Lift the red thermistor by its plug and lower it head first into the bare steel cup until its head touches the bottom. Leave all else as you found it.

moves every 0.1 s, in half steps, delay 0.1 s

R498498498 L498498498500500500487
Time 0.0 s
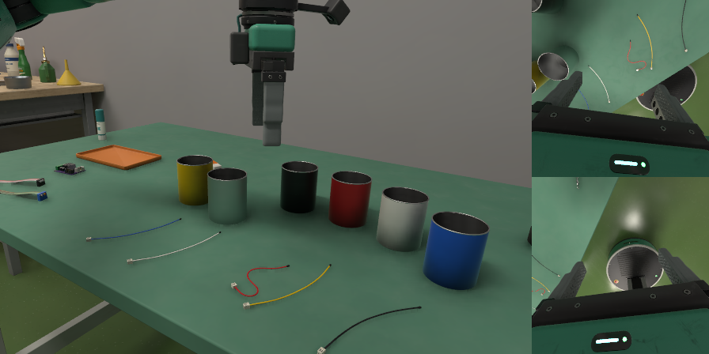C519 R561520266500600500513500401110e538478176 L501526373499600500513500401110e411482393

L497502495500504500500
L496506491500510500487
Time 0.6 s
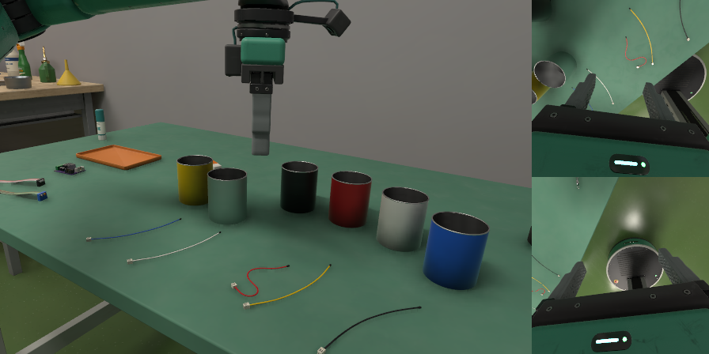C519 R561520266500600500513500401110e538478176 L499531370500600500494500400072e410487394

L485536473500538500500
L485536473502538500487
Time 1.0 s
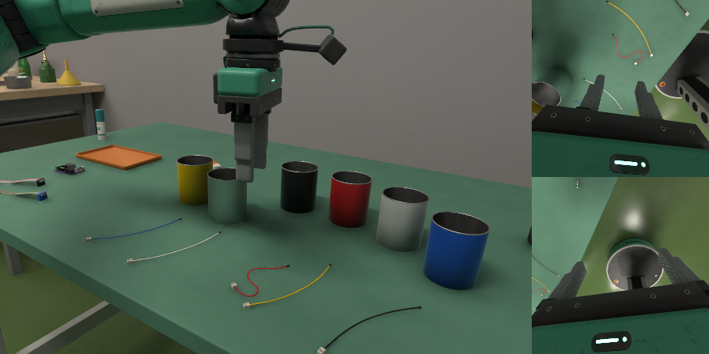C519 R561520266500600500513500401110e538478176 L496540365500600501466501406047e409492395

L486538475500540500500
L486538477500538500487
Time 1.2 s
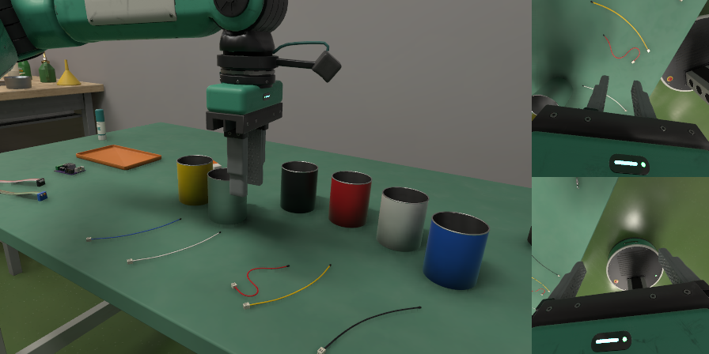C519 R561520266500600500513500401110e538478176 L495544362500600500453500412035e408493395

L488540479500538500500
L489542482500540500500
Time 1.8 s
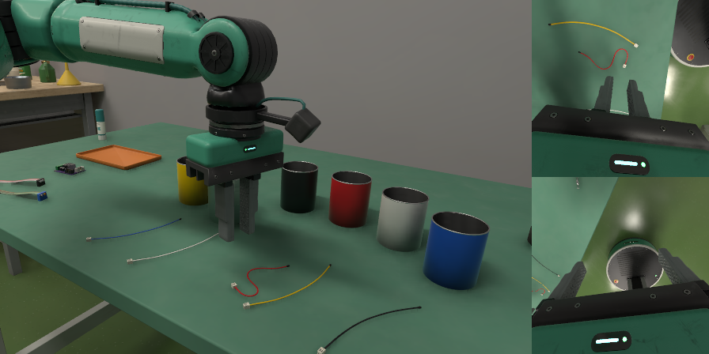C519 R561520266500600500513500401110e538478176 L492558358499600500421500438022e409494396

L495536495500528498500
L496530497500518498500
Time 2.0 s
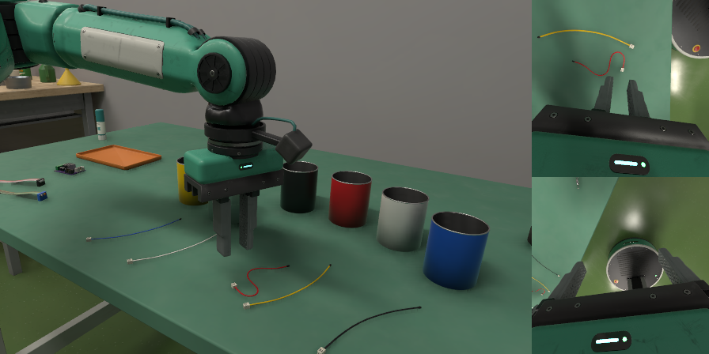C519 R561520266500600500513500401110e538478176 L492562357500600500415500447022e409494396

L498520498500510500500
hold
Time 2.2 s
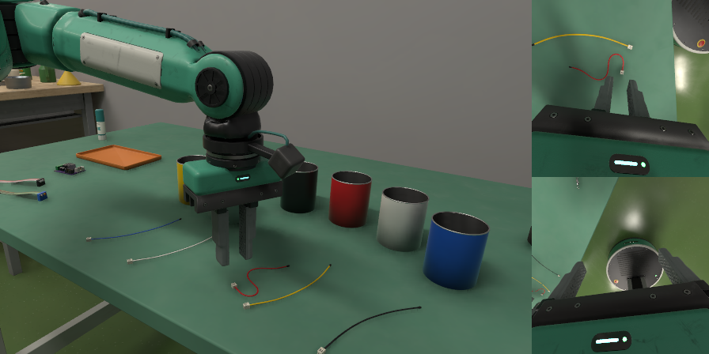C519 R561520266500600500513500401110e538478176 L492565357500600500413500451022e409495396

hold
hold
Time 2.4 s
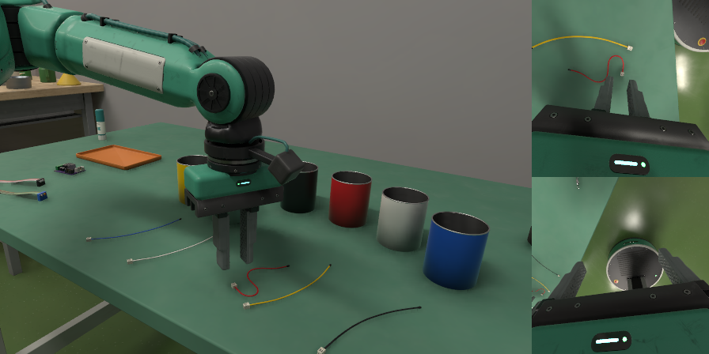C519 R561520266500600500513500401110e538478176 L492565357500600500413500451022e409495396

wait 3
L497496495
hold
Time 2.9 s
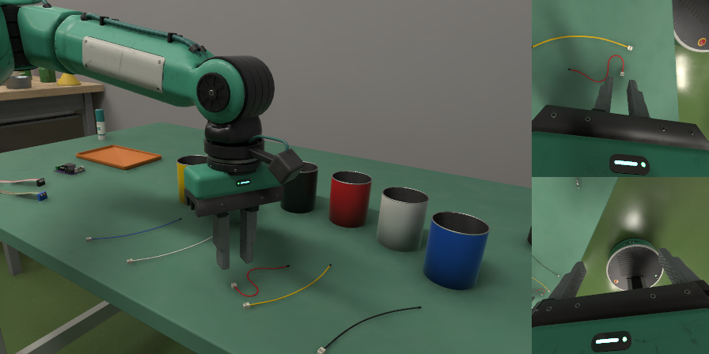C519 R561520266500600500513500401110e538478176 L492565357500600500413500451022e409495396

L496496497
hold
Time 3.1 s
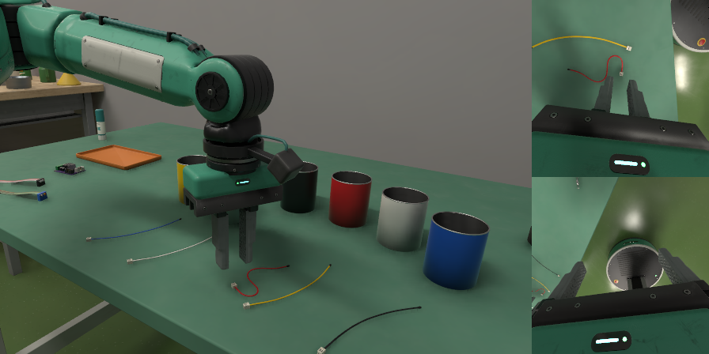C519 R561520266500600500513500401110e538478176 L492565357500600500413500451022e409495396

hold
L498512498500498500492
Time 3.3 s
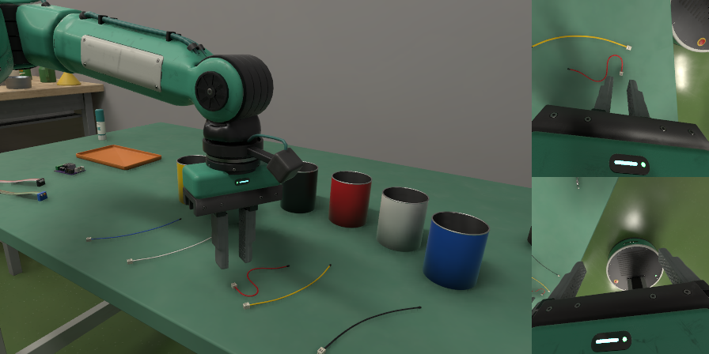C519 R561520266500600500513500401110e538478176 L492565357500600500413500451022e409495396

L496528497
L496536497500498500500
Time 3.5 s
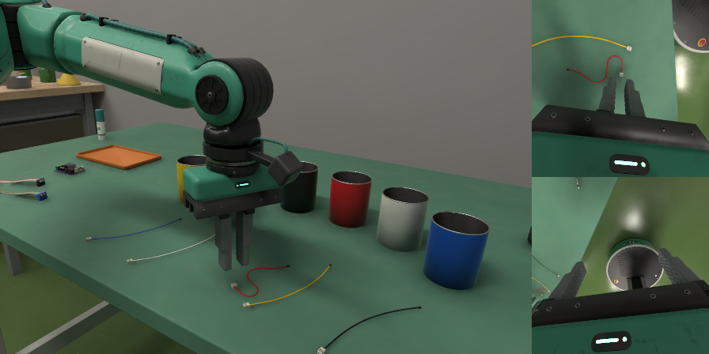C519 R561520266500600500513500401110e538478176 L491568357500600500413499450014e410495396

L496532497
L498524498
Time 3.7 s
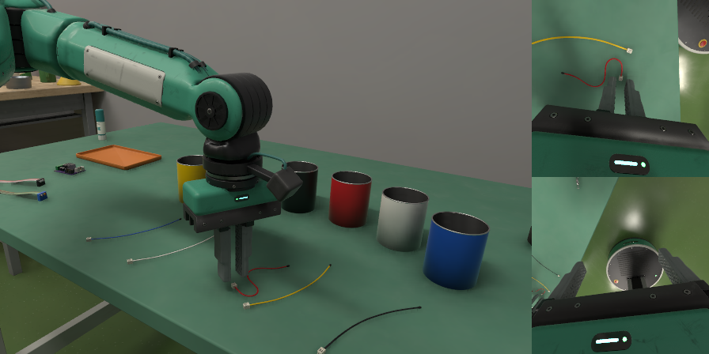C519 R561520266500600500513500401110e538478176 L491571357500600500413499450014e410496397

L498518498
hold
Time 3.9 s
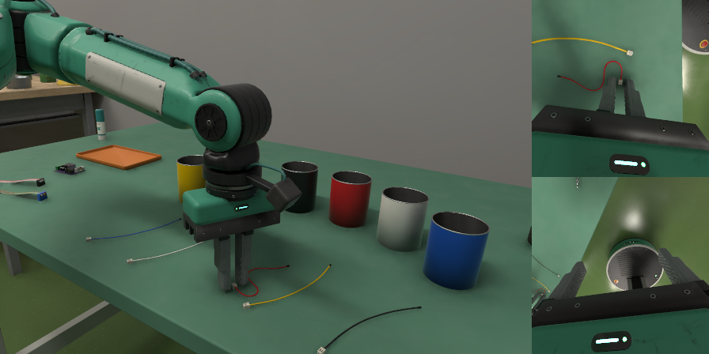C519 R561520266500600500513500401110e538478176 L491573357500600500414499450014e411497397

hold
L498500498
hold
L498500498500500498486
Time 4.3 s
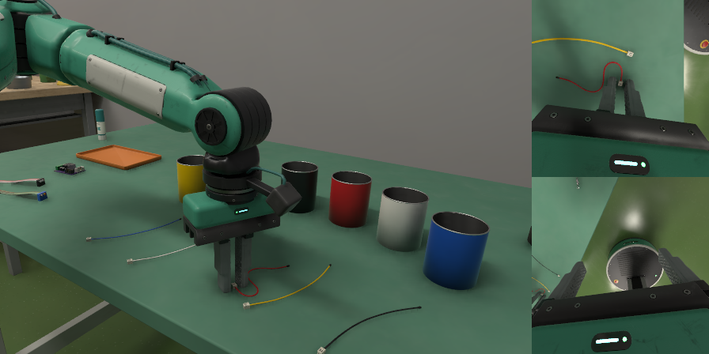C519 R561520266500600500513500401110e538478176 L491573357500600500414500450013e411497397

hold
L498498498
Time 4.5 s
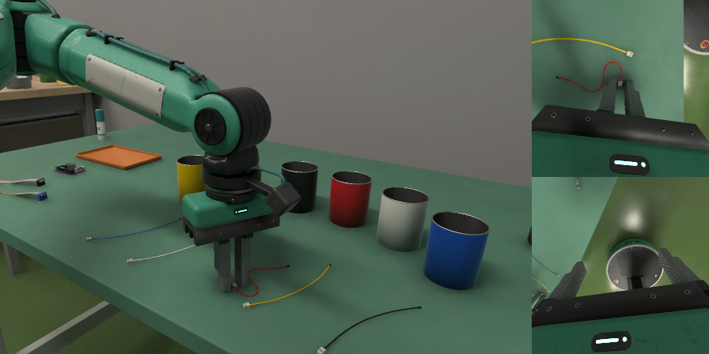C519 R561520266500600500513500401110e538478176 L491573357500600500414500450005e411496397

hold
hold
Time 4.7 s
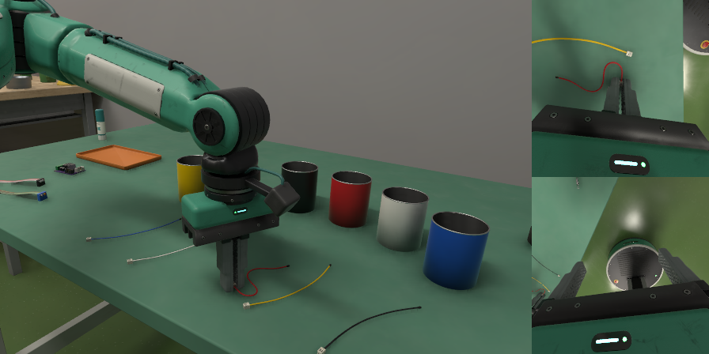C519 R561520266500600500513500401110e538478176 L491573357500600500414500450005e411496397

hold
L500494500
L498482500
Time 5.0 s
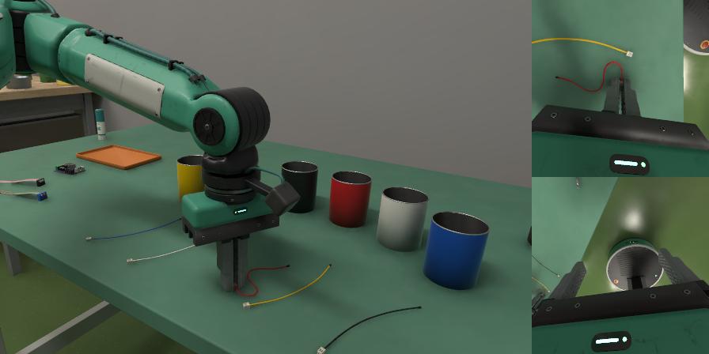C519 R561520266500600500513500401110e538478176 L491573357500600500414500450005e410496397

L498468500500498502500
L496454499497490504500
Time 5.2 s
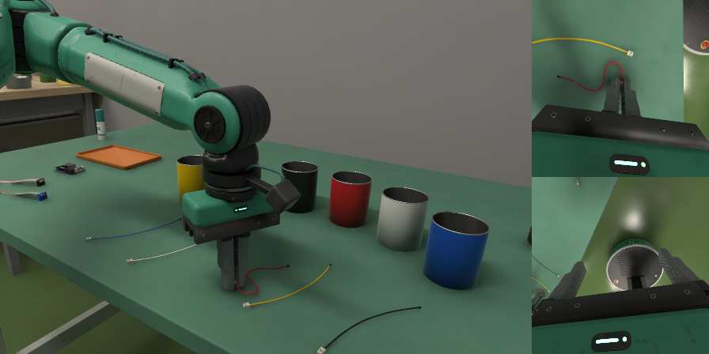C519 R561520266500600500513500401110e538478176 L491571357500600500414500450005e410495396

L496448501493482505500
L495444503488476508500
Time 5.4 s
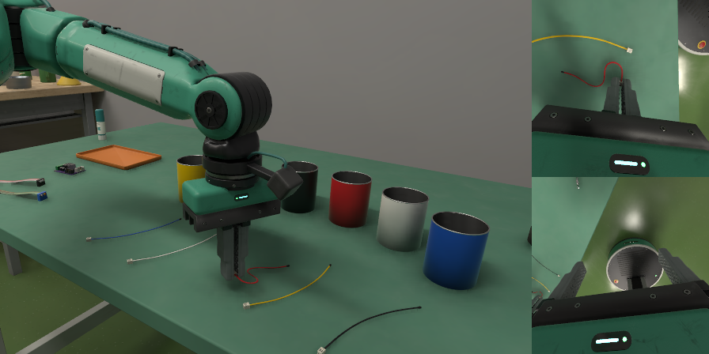C519 R561520266500600500513500401110e538478176 L491567357499600498416498446005e409494396

L497444506484472509500
L496444509484468509500
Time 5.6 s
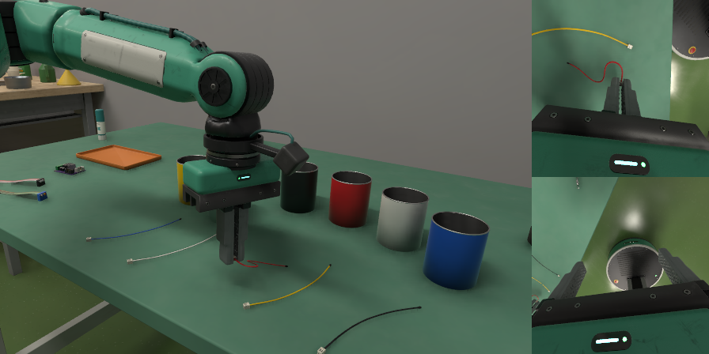C519 R561520266500600500513500401110e538478176 L491561358496600493421493439005e408493395

L494444511484466511500
L493444513484466511500
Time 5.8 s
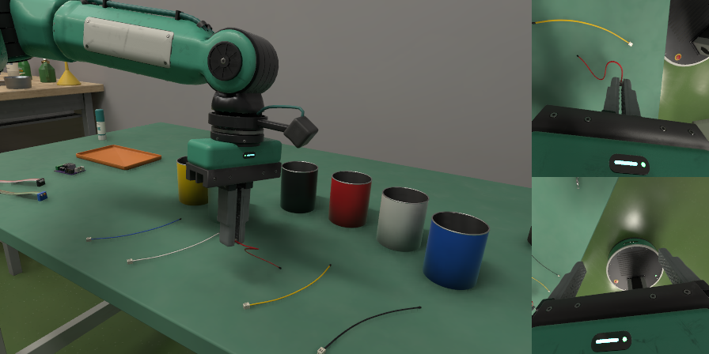C519 R561520266500600500513500401110e538478176 L491555359494599487430487430005e406491394

L495446517484466511500
L496448524484466509500
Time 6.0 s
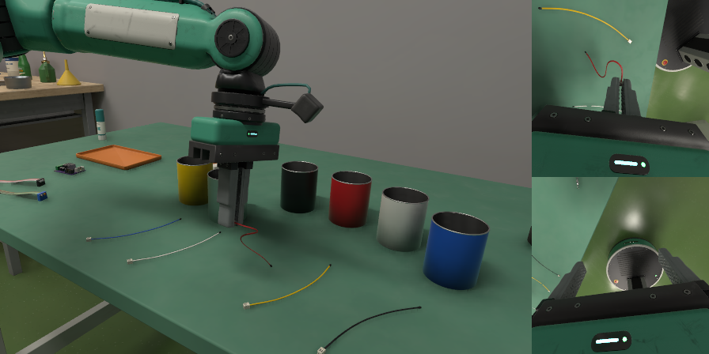C519 R561520266500600500513500401110e538478176 L490550361492598480440479423005e405489394

L495452526484468509500
L495452528484466511500
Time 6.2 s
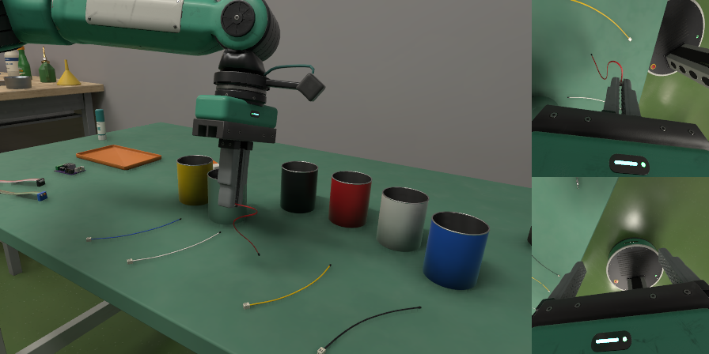C519 R561520266500600500513500401110e538478176 L490544363492596474450473418005e403487393

L494456531484466511500
L496458534484468511500
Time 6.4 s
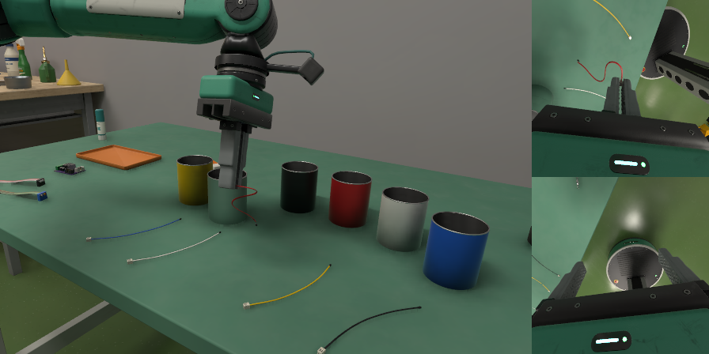C519 R561520266500600500513500401110e538478176 L490540366491594467462466414005e402486392

L495462538484468509500
L495464540484466509500
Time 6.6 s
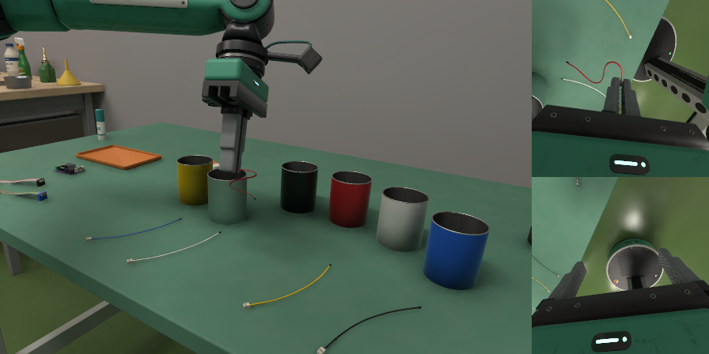C519 R561520266500600500513500401110e538478176 L490536370492591460473459413005e401485391

L494468542484466511500
L496472544484466511500
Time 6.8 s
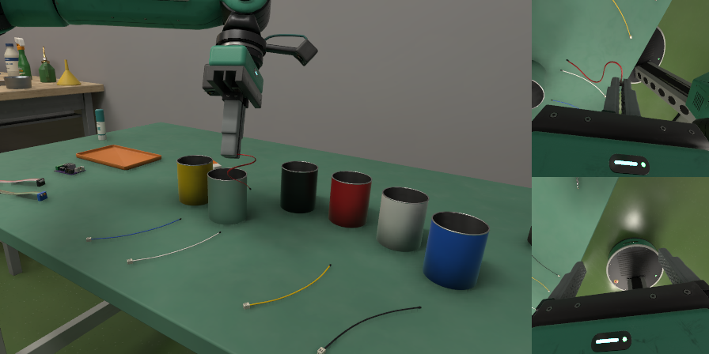C519 R561520266500600500513500401110e538478176 L489532375494588454486453413005e400483391

L495476546484466511500
L495478548486466510500
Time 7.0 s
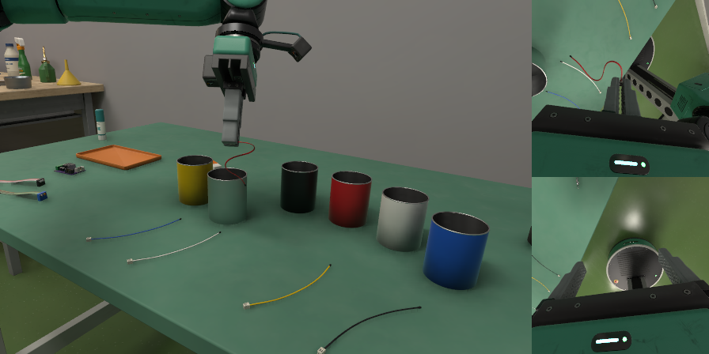C519 R561520266500600500513500401110e538478176 L489529380497585448499448415005e400483390

L495480548486468510500
L495484546484468509500
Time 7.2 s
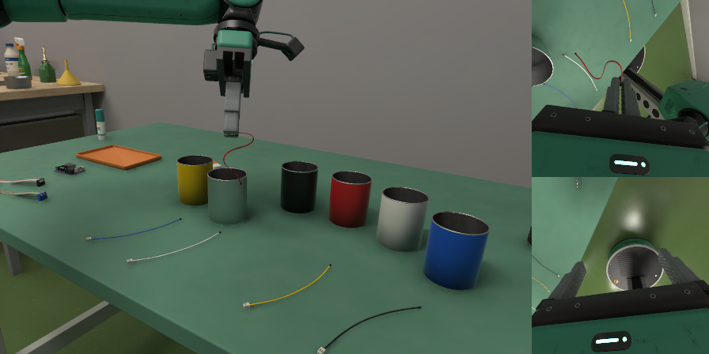C519 R561520266500600500513500401110e538478176 L489527385501582443511444418005e400482390

L495490546484470509500
L496494542488474508500
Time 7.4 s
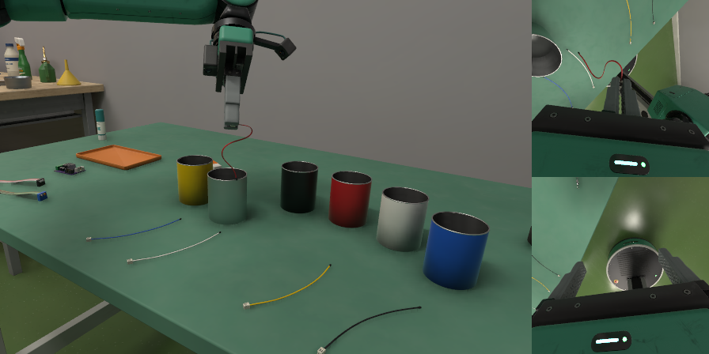C519 R561520266500600500513500401110e538478176 L489526390505579439522439424005e400483390

L497496538491480506500
L496496532495488505500
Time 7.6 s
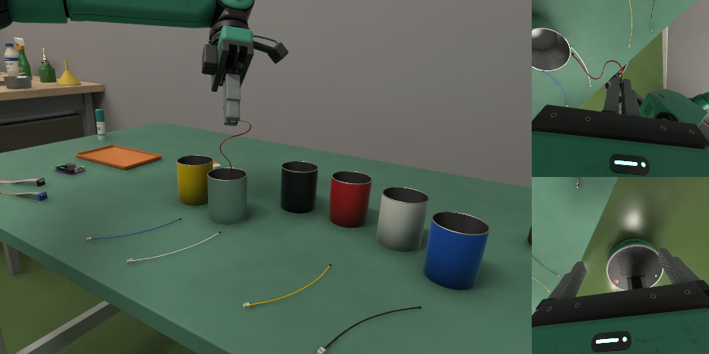C519 R561520266500600500513500401110e538478176 L489525395508576436530437429005e401483391

L497498526497494504500e513502505
L497498514e510500502
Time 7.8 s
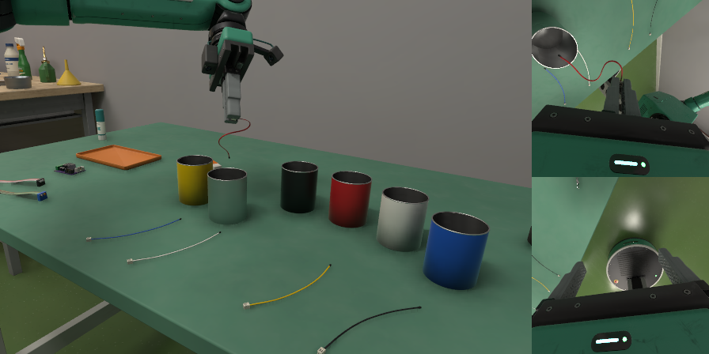C519 R561520266500600500513500401110e538478176 L489525399509575435534436431005e402483391

L498498502500498500500
hold
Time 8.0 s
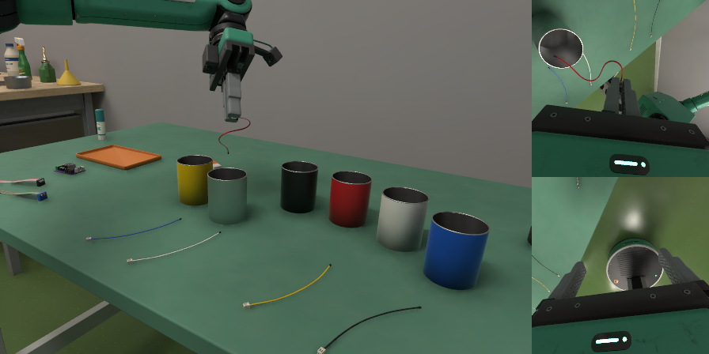C519 R561521266500600500513500401110e538479176 L489525400509575435535436431005e402483391

hold
hold
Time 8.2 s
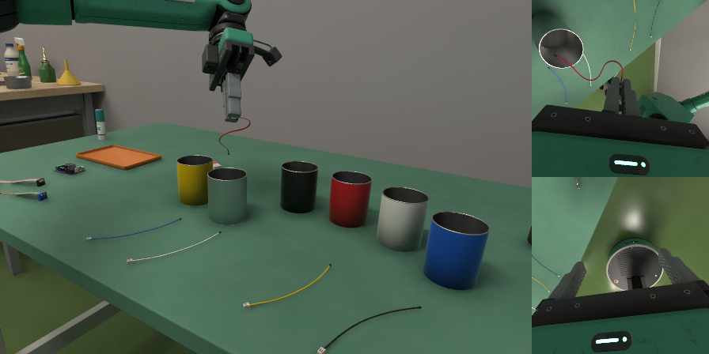C519 R561520266500600500513500401110e538479176 L489525400510575435535436432005e402483391

hold
hold
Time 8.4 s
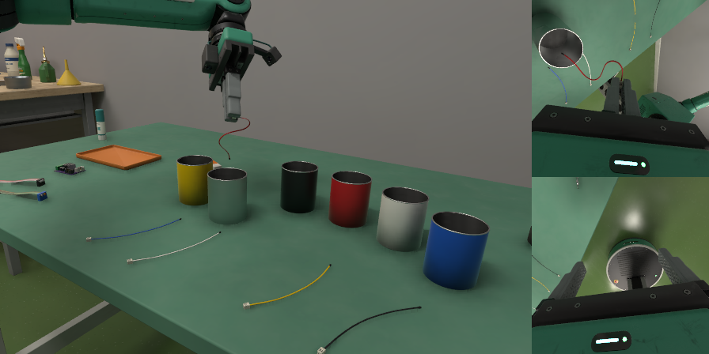C519 R561520266500600500513500401110e538479176 L489525400510575435535436432005e402483391

hold
hold
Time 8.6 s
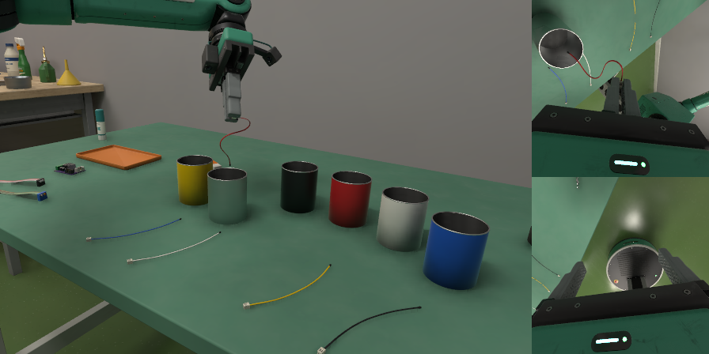C519 R561520266500600500513500401110e538479176 L489525400510575435535436432005e402483391

hold
hold
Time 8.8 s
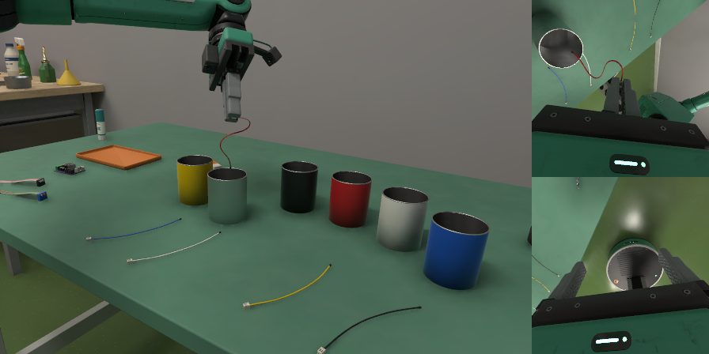C519 R561520266500600500513500401110e538479176 L489525400510575435535436432005e402483391

hold
hold
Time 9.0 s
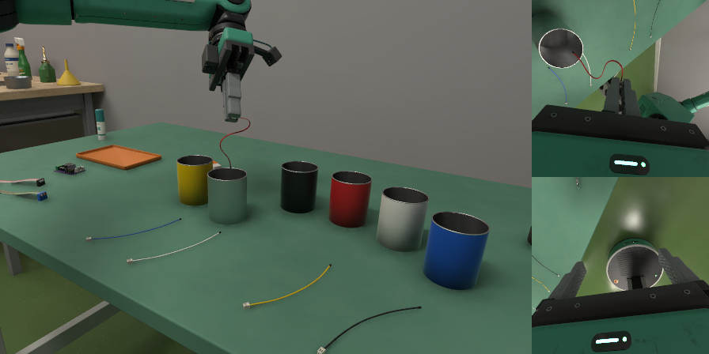C519 R561520266500600500513500401110e538479176 L489525400510575435535436432005e402483391

hold
hold
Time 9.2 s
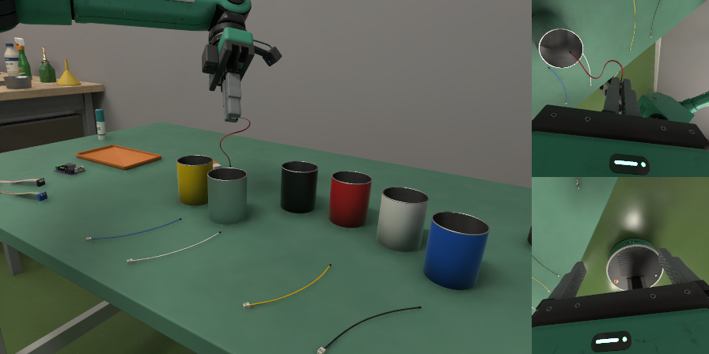C519 R561520266500600500513500401110e538479176 L489525400510575435535436432005e402483391

hold
hold
